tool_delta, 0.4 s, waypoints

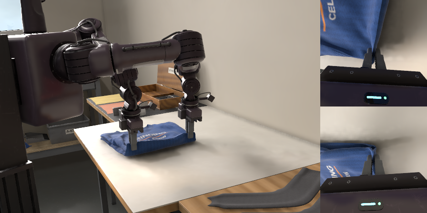R 83 445 1403, -6 99 13, 39 15 -91, 6. L -135 445 1309, -6 99 12, 39 14 -91, 7. Base. Camera 1307, -2 22 97, 100 8 0

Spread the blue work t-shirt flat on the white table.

R500509507497500500498 L500509507497500500499 B500500500
